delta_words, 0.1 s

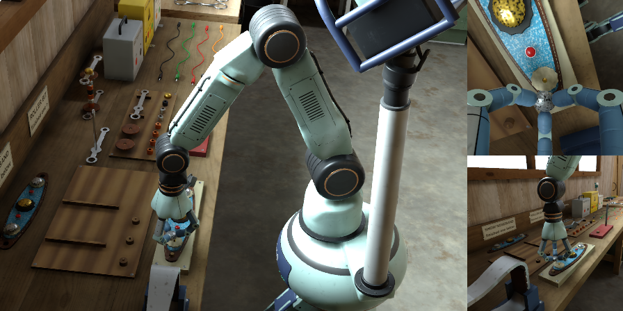R -72 1033 1075, 1 100 0, 52 0 -85, 22, tips 0 -20 132, 16 9 132, -16 9 132. Base. Camera 1090, 5 59 81, 100 -8 0

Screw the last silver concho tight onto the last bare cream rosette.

R right 6 down 9 away 10 tipaway 0 close 15t500506497i493496496m507494495 B500500500
